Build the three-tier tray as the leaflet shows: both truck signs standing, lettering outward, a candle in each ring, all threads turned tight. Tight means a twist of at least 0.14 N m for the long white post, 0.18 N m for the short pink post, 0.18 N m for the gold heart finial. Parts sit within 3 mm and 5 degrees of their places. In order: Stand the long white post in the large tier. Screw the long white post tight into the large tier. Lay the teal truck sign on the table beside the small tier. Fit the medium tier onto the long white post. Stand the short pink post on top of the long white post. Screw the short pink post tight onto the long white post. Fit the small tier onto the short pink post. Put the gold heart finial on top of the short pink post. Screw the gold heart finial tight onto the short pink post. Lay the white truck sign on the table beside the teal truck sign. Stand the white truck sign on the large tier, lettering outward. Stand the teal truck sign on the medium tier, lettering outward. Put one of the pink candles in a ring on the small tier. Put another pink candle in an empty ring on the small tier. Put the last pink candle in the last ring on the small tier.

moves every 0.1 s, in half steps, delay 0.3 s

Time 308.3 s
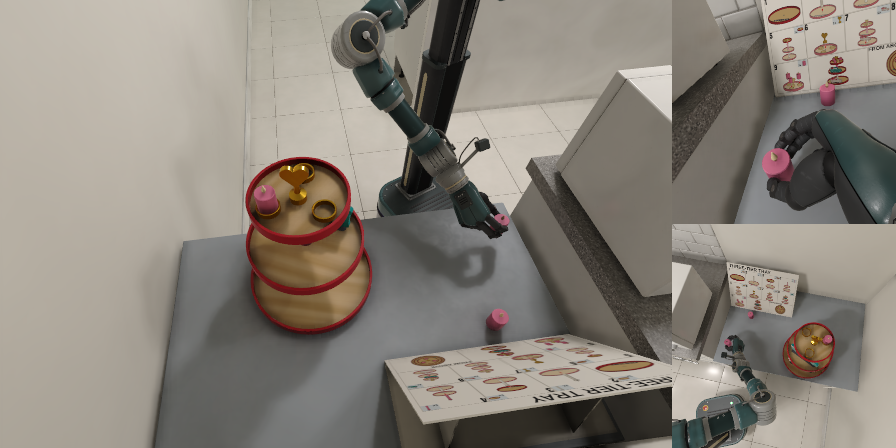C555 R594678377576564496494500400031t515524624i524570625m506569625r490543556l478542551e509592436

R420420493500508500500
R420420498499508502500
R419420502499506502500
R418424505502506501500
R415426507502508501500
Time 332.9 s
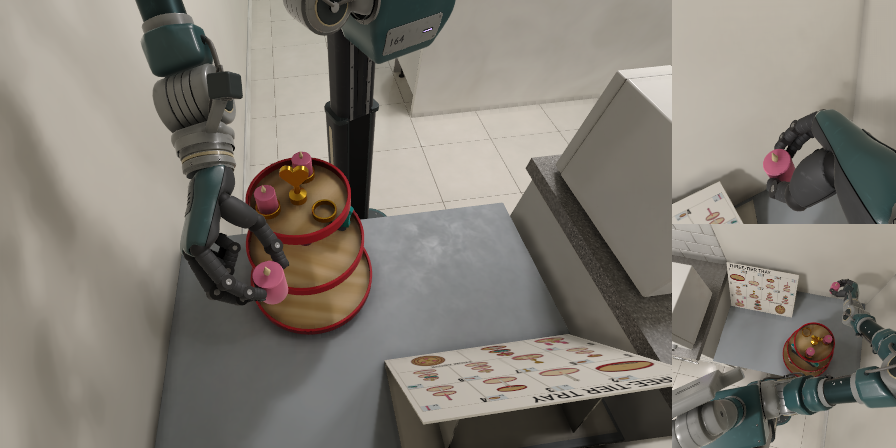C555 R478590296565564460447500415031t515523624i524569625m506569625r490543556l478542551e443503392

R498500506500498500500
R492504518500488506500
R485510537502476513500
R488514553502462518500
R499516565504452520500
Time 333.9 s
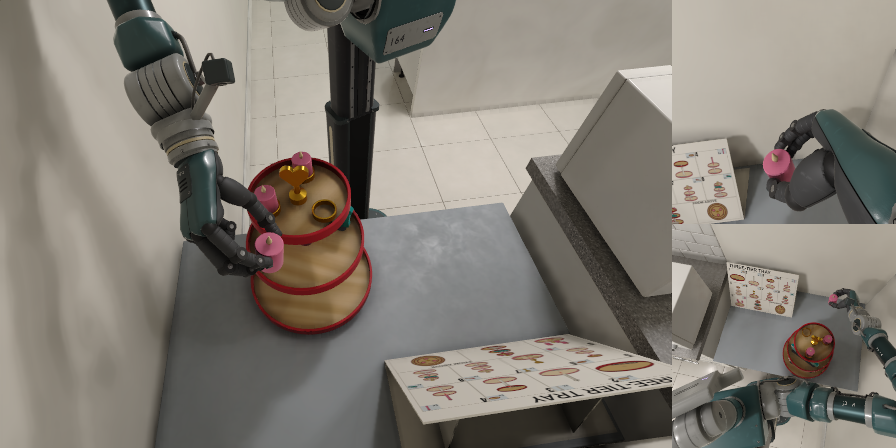C555 R477595311564576487483497401031t515523624i524569625m506569625r490543556l478542551e418527410

R525512543504458499500e476594496
R520510534503466497500e486584493
R519510532503470497500e487600494
R517508529505472498500
R515508524503474497500
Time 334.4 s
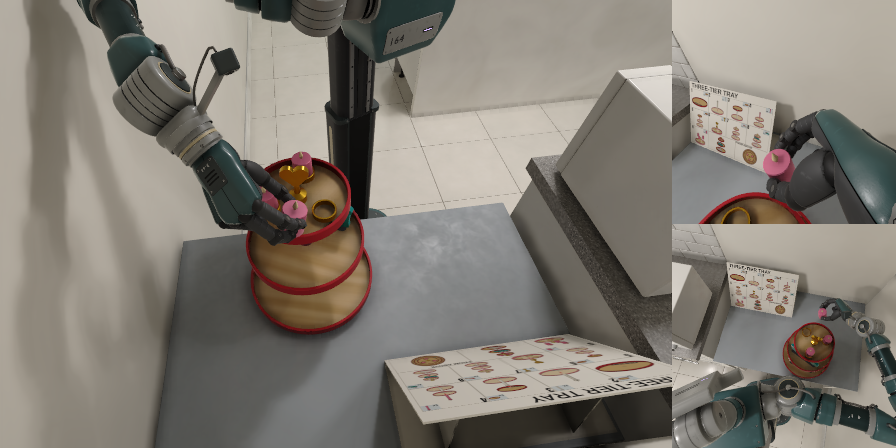C555 R484600326560578518528501404031t515523624i524569625m506569625r490543556l478542551e409554413

R513510524504476495500e508622484
R514508522505478493500e518632479
R514508522505478493500e525616477
R513510524503478492500e536612475
R513514524503478492500e548618472
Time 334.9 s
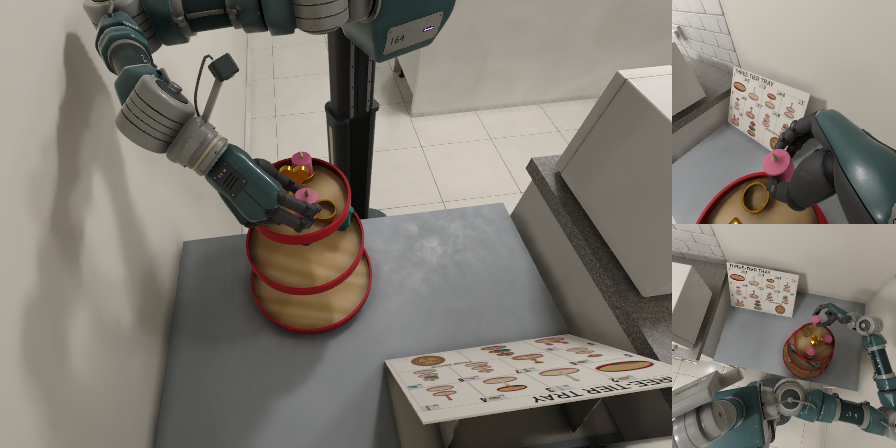C555 R487603334557575535550502413031t515523624i524569625m506569625r490543556l478542551e410583409

R514516522503476491500t502511498i499494498m500496499e561620466
R512516521505476491500e570612463
R509518518505478491500e580606464
R506518515503482492500e581590469
R506512508502490494500e551554480
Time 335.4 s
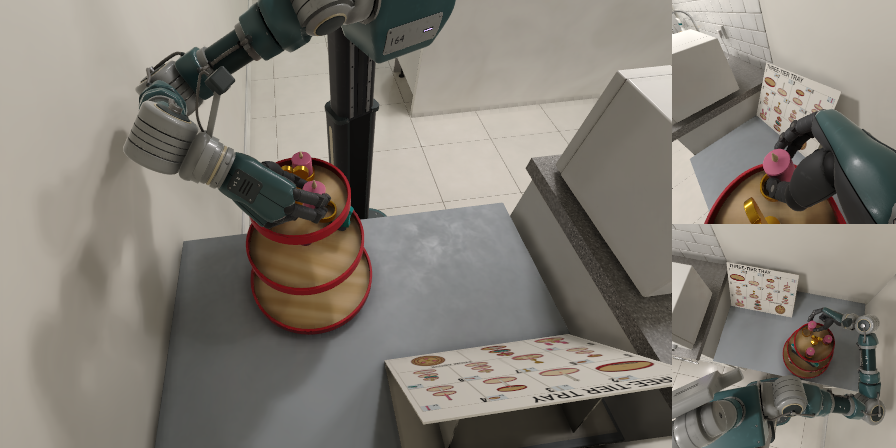C555 R490607340554569549567501425031t515523624i524569625m506569625r490543556l478542551e423612402

R502504505e520518492
hold
hold
hold
hold
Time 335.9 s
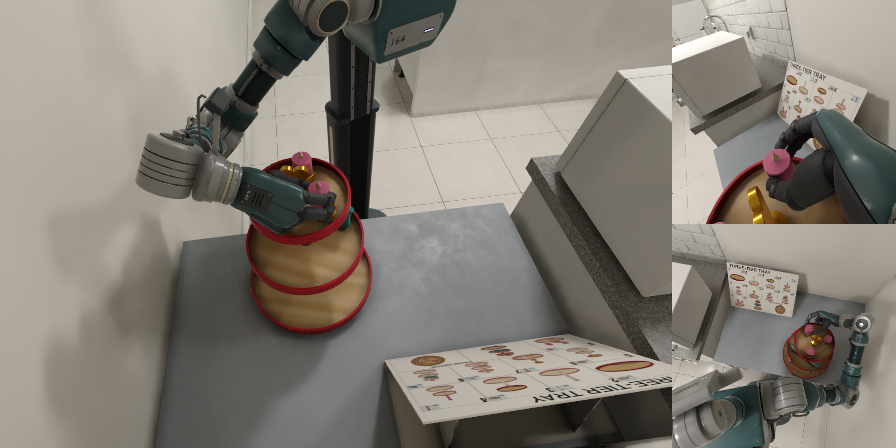C555 R491610343552565556574499433031t516523624i524569625m506569625r490543556l478542551e435625398

R508504503
R513510505502500501500e494496504
R511508504
R505502504
hold
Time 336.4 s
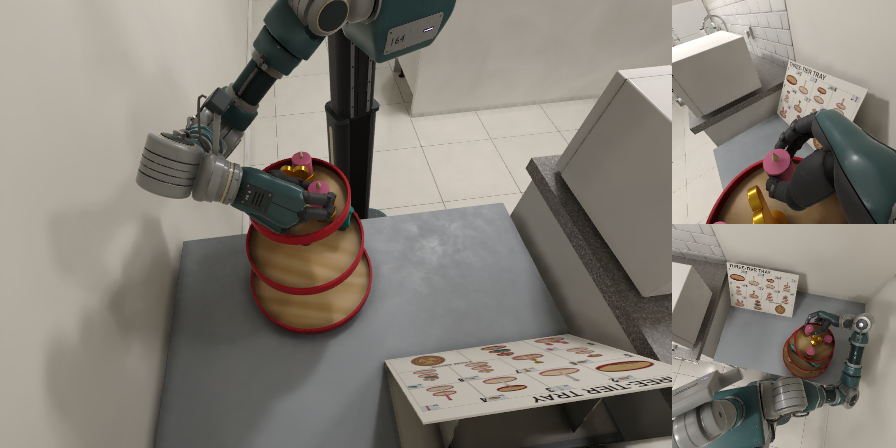C555 R492611343552565556574500433031t516523624i524569625m506569625r490543556l478542551e434625398

R501500503
hold
hold
hold
R501500503
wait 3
R502504501e512512496
R502510501e523522495
R501512503e529526495
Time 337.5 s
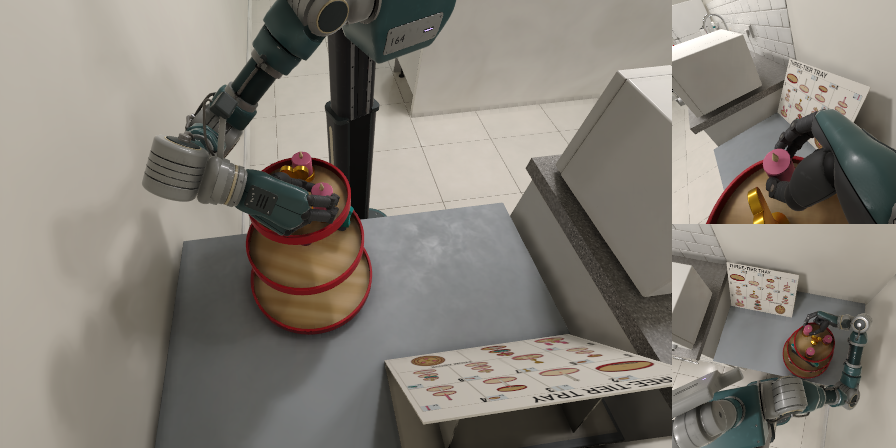C555 R493611343552564556574500433031t516523624i524569625m506569625r490543556l478542551e434624399

R501512503e529522495
R501510503t500511498e523518495
R501508503502500501500e515512499
R501504503e507506498
hold
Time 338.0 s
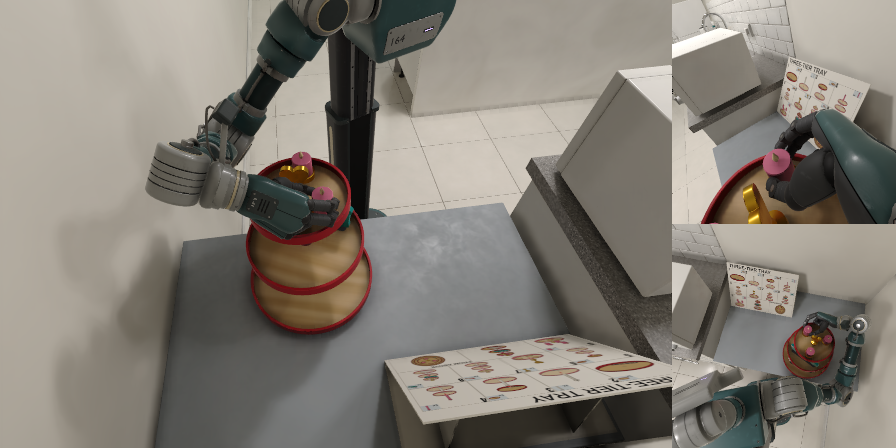C555 R493614343552564557574500433031t516523624i524569625m506569625r490543556l478542551e440630398

R501500503499500502500
hold
Rt501508499i500496499m500497499
Rt500503500i500499500m500499500
Rt500499500i500501500m500501500
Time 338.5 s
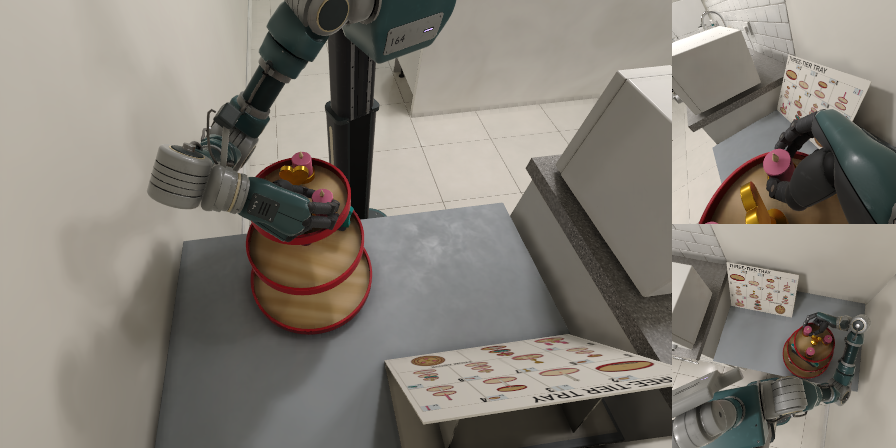C555 R493615343551564557574501433031t515523624i524569625m506569625r490543556l478542551e441631398

Rt500499500i500501500
Rt500498500i500502500m500502500
Rt500498500i500503500m500503500
Rt500495500i500506500m500506500r500499501l500499501
Rr500498504
Rm500504500r500499504l501498505
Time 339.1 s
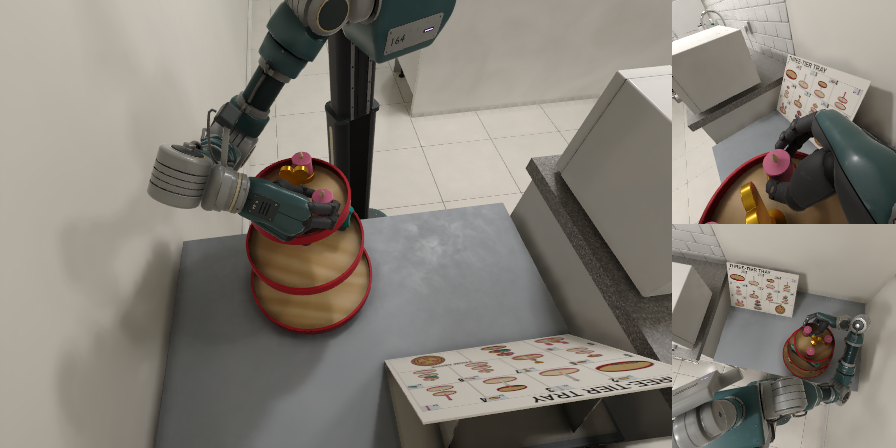C555 R493615343551564557574501433035t515521625i524571625m506571625r490543556l478542551e441631398

Ri500502500r500499507l500499503
R499496502l501498506
R495480496r500499505e482480492
R489458490498498499500r500500502l501499504e459458484
R478434490r500500501e436430482
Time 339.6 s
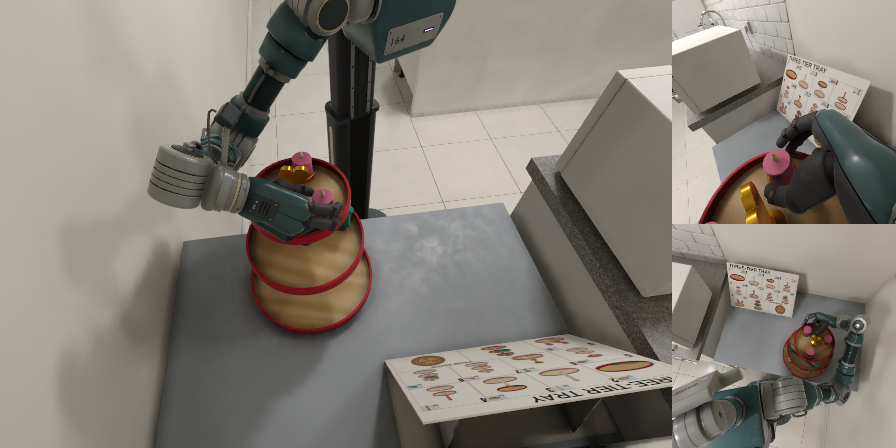C555 R493615343551564557574501433046t515516625i524577625m506577625r490541562l478540555e441631398

R469416498500496500500r500500501e424410486
R459406513500494500500e425402495
R452404528501492498500e439412506
R447410543501490498500e452426515
R446416553500490500500e469450517
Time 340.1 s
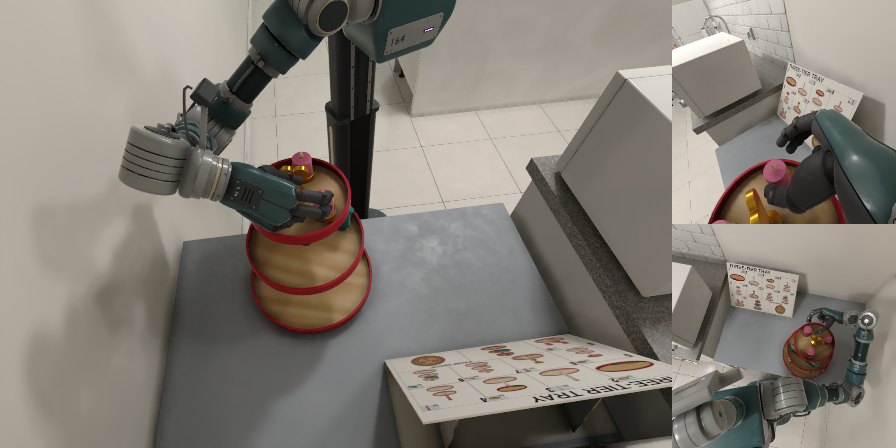C555 R487600341550565558575501434046t515516625i524577625m506577625r490540566l479539559e426612394

R445424561500492500500e478466522
R444428570502494501500
R444436576502494501500
R444442582
R445450587e485488548
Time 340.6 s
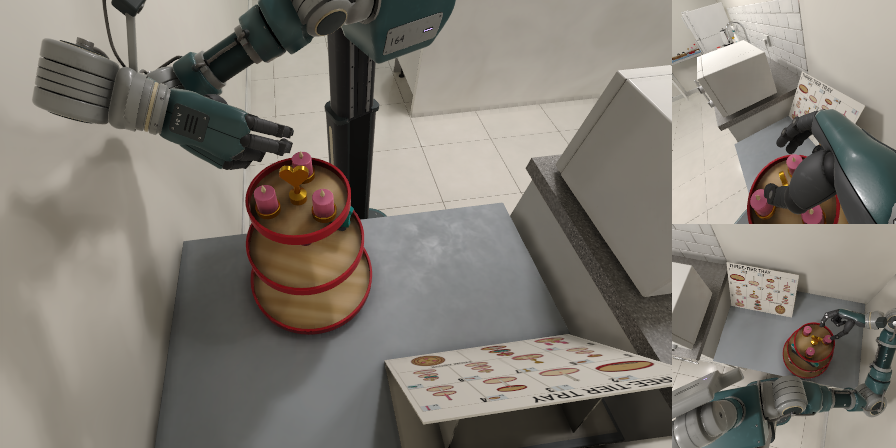C555 R472578353546565561580500440046t515516625i524577625m506577625r490540566l479539559e417600399

R449456592e472462586
R461468601502502501500e474460612
R477484602502508501500e489478617
R519518568500512500500
R559548525500512500500
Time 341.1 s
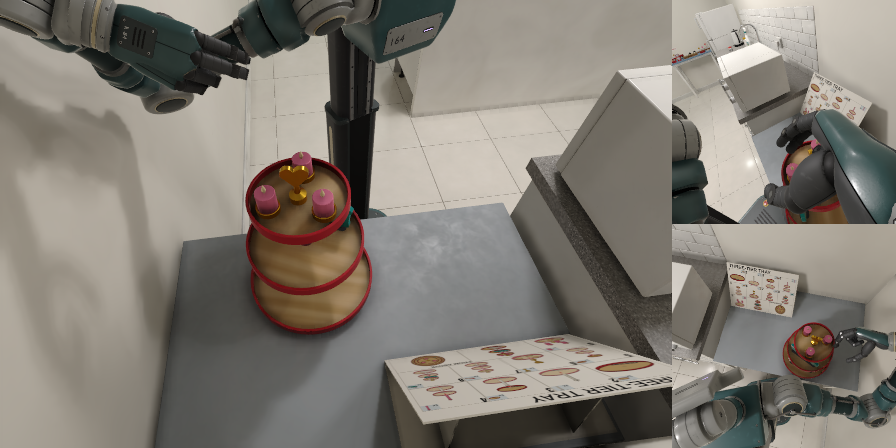C555 R458564375545565561581500441046t515516625i524577625m506577625r490540566l479539559e413595415

R580562483503510499500
R579558462
R565548459500504500500
R554536466
R541528474
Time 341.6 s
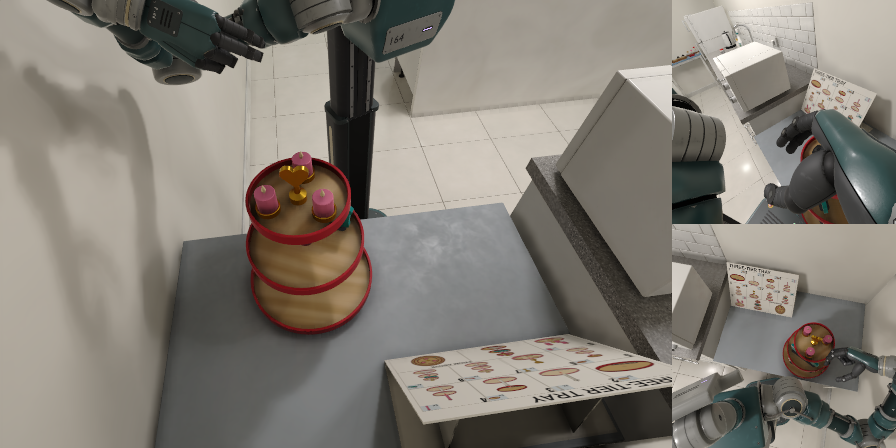C555 R468572384551564558575501434046t515516625i524577625m506577625r490540566l479539559e416600429

R530520481
R517510489
hold
R504500499
hold
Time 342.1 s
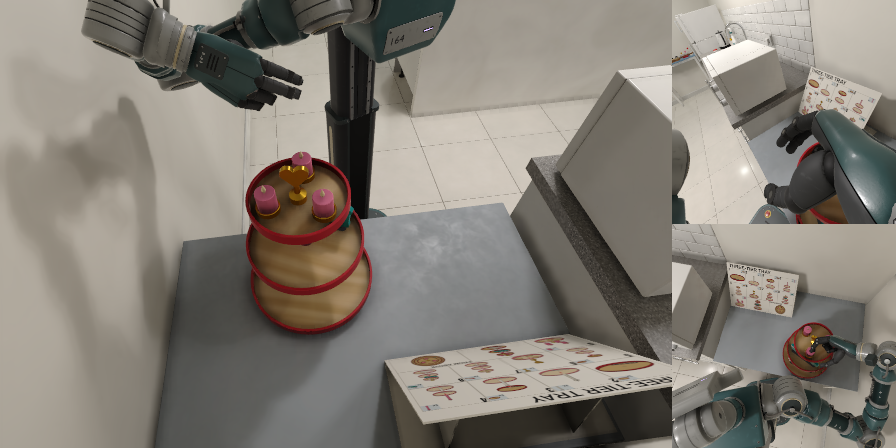C555 R479581377551564557574501433046t515516625i524577625m506577625r490540566l479539559e415600426

hold
hold
hold
hold
hold
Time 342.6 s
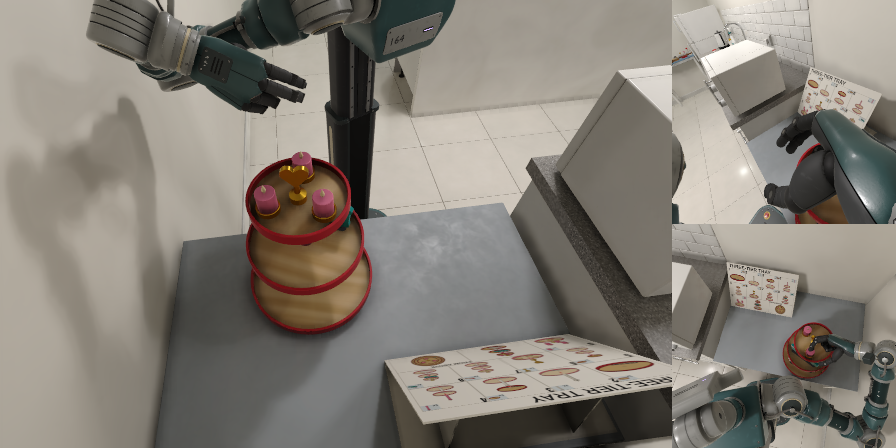C555 R479581377551564557574500433046t515516625i524577625m506577625r490540566l479539559e415600426

hold
hold
hold
hold
hold
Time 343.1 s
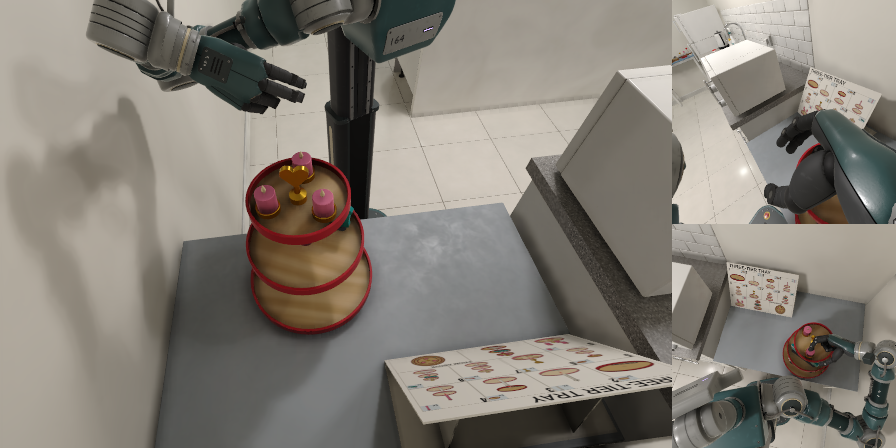C555 R479581377551564557574500433046t515516625i524577625m506577625r490540566l479539559e415600426

done
